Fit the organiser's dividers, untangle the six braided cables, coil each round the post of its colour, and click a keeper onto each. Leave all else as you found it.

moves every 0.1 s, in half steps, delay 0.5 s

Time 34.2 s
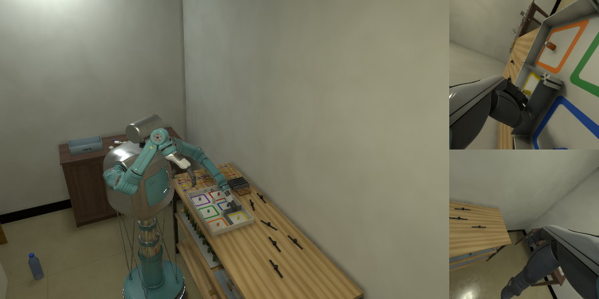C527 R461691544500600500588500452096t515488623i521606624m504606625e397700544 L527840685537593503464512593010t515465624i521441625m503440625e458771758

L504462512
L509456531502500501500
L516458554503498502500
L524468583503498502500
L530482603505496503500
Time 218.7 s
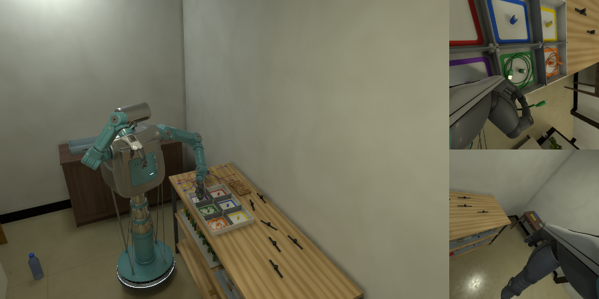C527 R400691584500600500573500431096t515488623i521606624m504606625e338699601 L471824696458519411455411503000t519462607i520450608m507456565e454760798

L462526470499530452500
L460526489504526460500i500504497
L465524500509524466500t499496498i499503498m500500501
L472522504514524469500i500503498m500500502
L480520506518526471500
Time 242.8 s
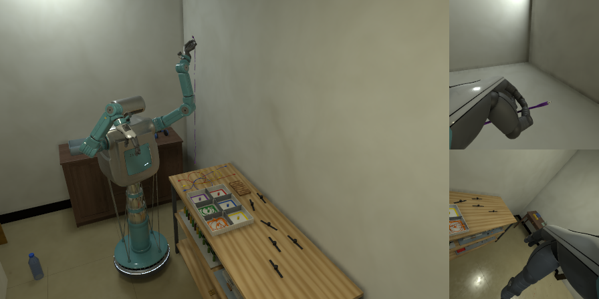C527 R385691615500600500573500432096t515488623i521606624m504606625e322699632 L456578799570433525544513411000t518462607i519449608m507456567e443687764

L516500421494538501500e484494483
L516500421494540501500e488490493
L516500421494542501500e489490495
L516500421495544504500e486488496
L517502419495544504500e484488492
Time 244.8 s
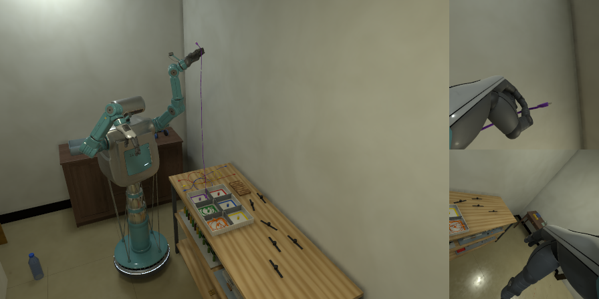C527 R385691615500600500573500432096t515488623i521606624m504606625e322699632 L472579724559439447436505423000t518462607i519449608m507456567e427681745

hold
hold
hold
hold
hold
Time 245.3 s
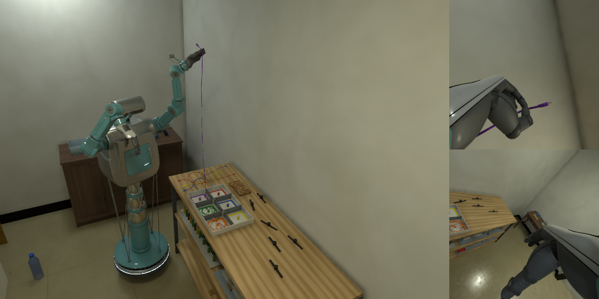C527 R385691615500600500573500432096t515488623i521606624m504606625e322699632 L473579718558444441439518423000t518462607i519449608m507456567e427681745

hold
hold
hold
hold
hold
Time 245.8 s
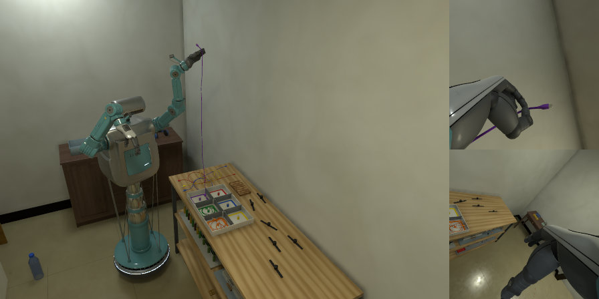C527 R385691615500600500573500432096t515488623i521606624m504606625e322699632 L473579718558444441439518423000t518462607i519449608m507456567e427681745

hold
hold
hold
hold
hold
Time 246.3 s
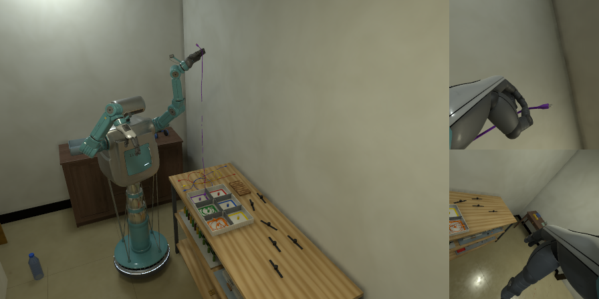C527 R385691615500600500573500432096t515488623i521606624m504606625e322699632 L473579718558444441439518423000t518462607i519449608m507456567e427681745

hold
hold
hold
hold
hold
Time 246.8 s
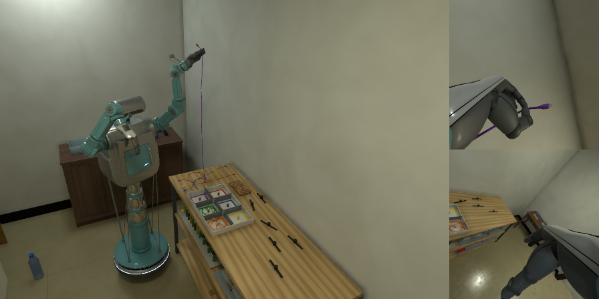C527 R385691615500600500573500432096t515488623i521606624m504606625e322699632 L473579718558444441439518423000t518462607i519449608m507456567e427681745

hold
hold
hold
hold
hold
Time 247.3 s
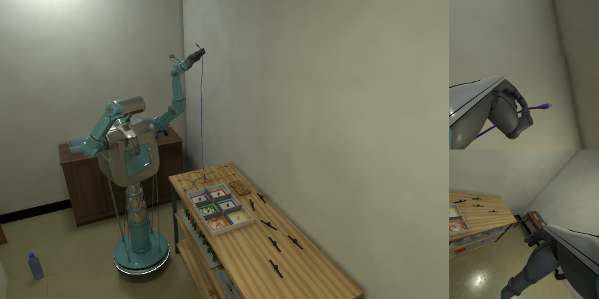C527 R385691615500600500573500432096t515488623i521606624m504606625e322699632 L473579718558444441439518423000t518462607i519449608m507456567e427681745

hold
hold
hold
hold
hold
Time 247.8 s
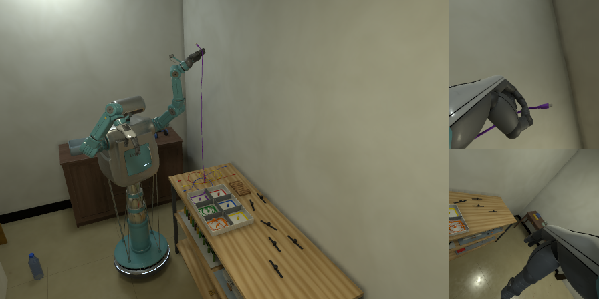C527 R385691615500600500573500432096t515488623i521606624m504606625e322699632 L473579718558444441439518423000t518462607i519449608m507456567e427681745

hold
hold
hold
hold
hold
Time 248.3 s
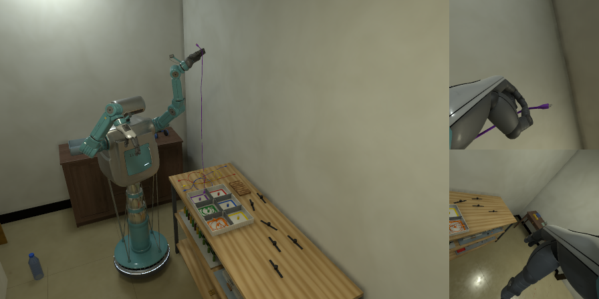C527 R385691615500600500573500432096t515488623i521606624m504606625e322699632 L473579718558444441439518423000t518462607i519449608m507456567e427681745

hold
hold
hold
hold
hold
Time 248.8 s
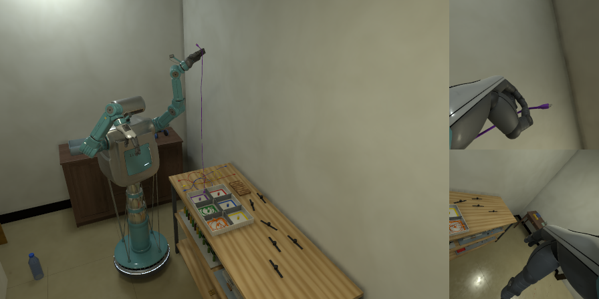C527 R385691615500600500573500432096t515488623i521606624m504606625e322699632 L473579718558444441439518423000t518462607i519449608m507456567e427681745

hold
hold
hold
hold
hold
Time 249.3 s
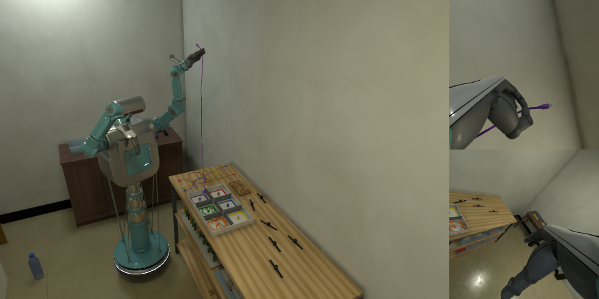C527 R385691615500600500573500432096t515488623i521606624m504606625e322699632 L473579718558444441439518423000t518462607i519449608m507456567e427681745

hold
L500500504
L498502511
L498502515
L497500517
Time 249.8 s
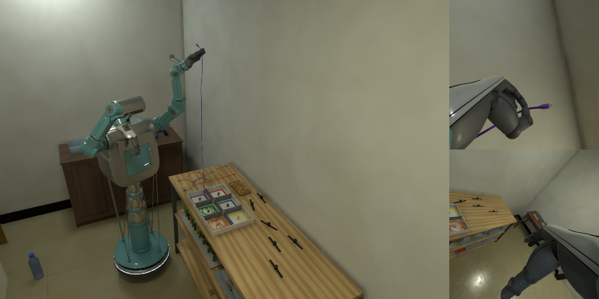C527 R385691615500600500573500432096t515488623i521606624m504606625e322699632 L473579718558444441439518423000t518462607i519449608m507456567e427681745

L496500518
L496502521
L496502521
L496500518
L496500518
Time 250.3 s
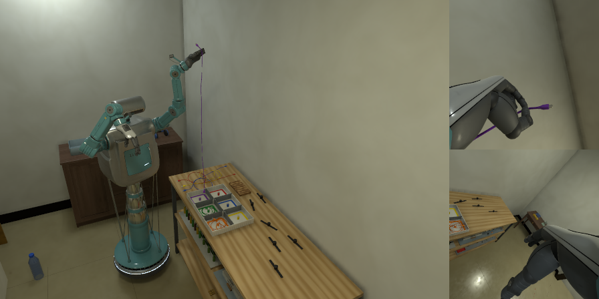C527 R385691615500600500573500432096t515488623i521606624m504606625e322699632 L472580720558444441439518423000t518462607i519449608m507456567e428682745

L495500520
L496502521e515502514
L496502518e516500517
L497502520e514500516
L496500518e510500513
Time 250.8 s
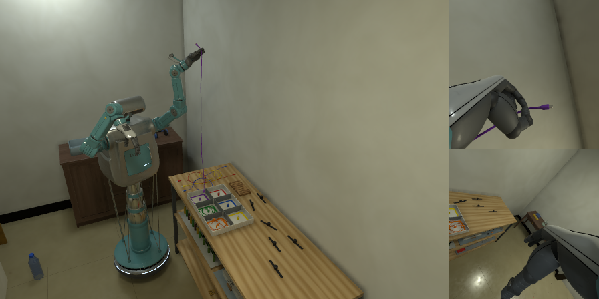C527 R385691615500600500573500432096t515488623i521606624m504606625e322699632 L471580725558444441439518423000t518462607i519449608m507456567e430683746

L496500518e512500515
L495500520e511500516
L495500520e511500516
L496500518e509498515
L495500516e511498516
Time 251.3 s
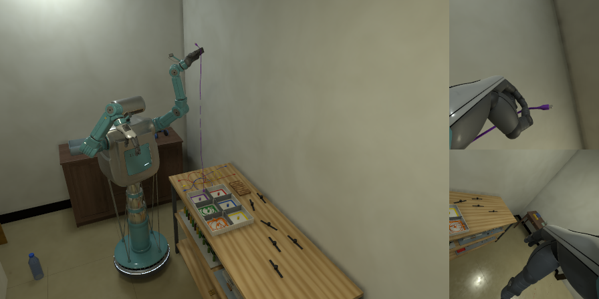C527 R385691615500600500573500432096t515488623i521606624m504606625e322699632 L470580730558444441439518423000t518462607i519449608m507456567e433684749

L497502512e509500515
Le505500510
hold
L499498502
hold
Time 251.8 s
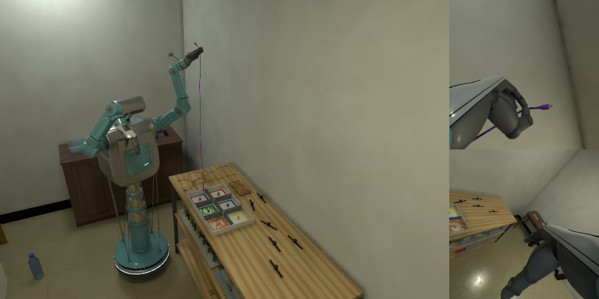C527 R385691615500600500573500432096t515488623i521606624m504606625e322699632 L469580735558444441439518423000t518462607i519449608m507456567e436684753

hold
hold
hold
hold
hold
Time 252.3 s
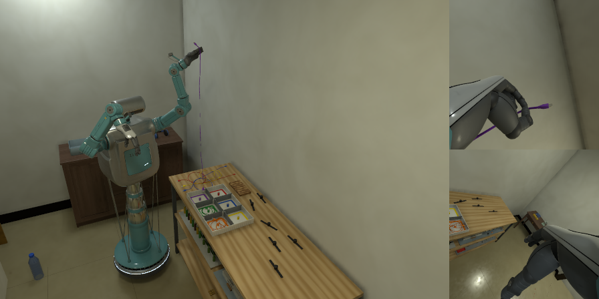C527 R385691615500600500573500432096t515488623i521606624m504606625e322699632 L468580736558444441439518423000t518462607i519449608m507456567e437684755

L501512498
L501524498
L503536499500498500500
L503542499
L505538496497502501500
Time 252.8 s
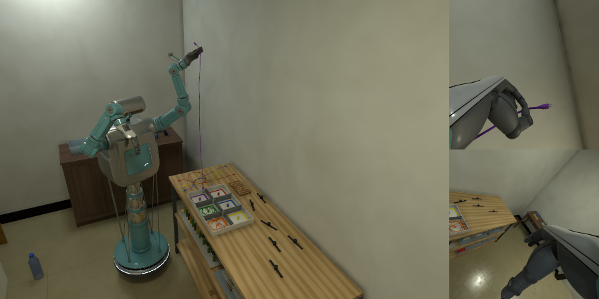C527 R385691615500600500573500432096t515488623i521606624m504606625e322699632 L468580736558444441439518423000t518462607i519449608m507456567e437684755

L509530494497506501500
L514522485497508501500
L519518477496512502500
L522518469494516501500
L522522464493520500500e510524495
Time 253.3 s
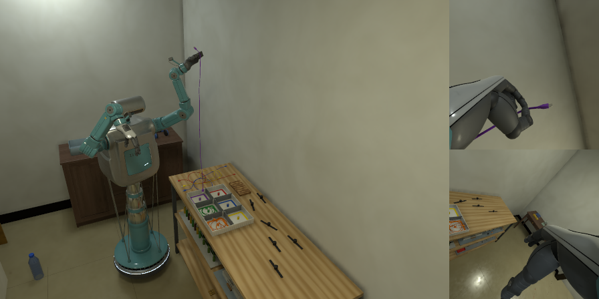C527 R385691615500600500573500432096t515488623i521606624m504606625e322699632 L469589736558444441439518423000t518462607i519449608m507456567e442691754

L519522462493522500500
L518520464493522500500
L514518462494524499500
L511516460495524497500
L509514459497522493500
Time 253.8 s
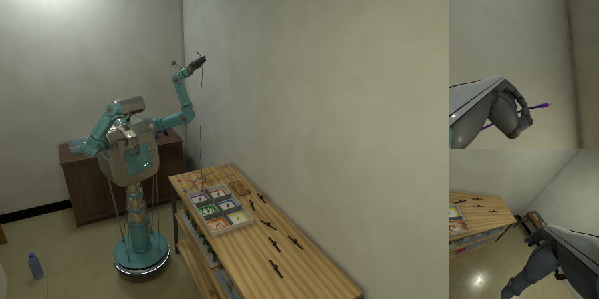C527 R385691615500600500573500432096t515488623i521606624m504606625e322699632 L473594731553442438432515429000t518462607i519449608m507456567e443696752

L509512459498522492500
L506512459499522490500
L502514459499522490500
L502516459497522489500
L501520461500524488500
